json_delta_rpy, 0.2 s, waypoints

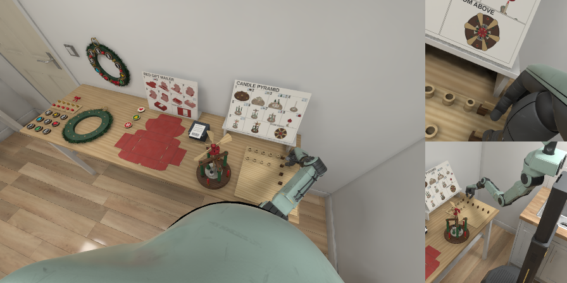R 703 -250 81, 8 20 -98, 98 -17 5, 7, tips 20 37 148, 21 75 150, 8 53 90, -13 48 80. Base. Camera 100 22 936, 57 18 -80, 30 -95 0

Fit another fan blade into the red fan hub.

{"arm": {"position": {"x": -1.5, "y": 0.6, "z": -17.5}, "rotation": {"roll": -0.3, "pitch": 0.0, "yaw": -0.4}, "grip": 0.04, "thumb": {"thumb_x": 0.0, "thumb_y": 2.5, "thumb_z": 0.0}, "index": {"index_x": 0.0, "index_y": -3.0, "index_z": 0.0}, "middle": {"middle_x": 0.0, "middle_y": 0.4, "middle_z": -0.2}, "ring": {"ring_x": 0.0, "ring_y": -0.4, "ring_z": -0.7}}}
